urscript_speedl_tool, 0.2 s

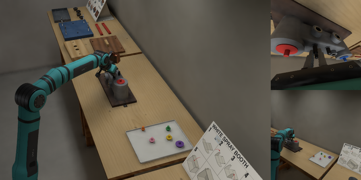R -145 1193 1841, 30 83 47, -84 0 54, 15. Camera 2167, 0 58 81, 100 0 0

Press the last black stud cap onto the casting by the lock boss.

speedl(in_tool([0.006, 0.002, 0.010, 0.00, 0.00, 0.00]), a=5)
rq_move(255)
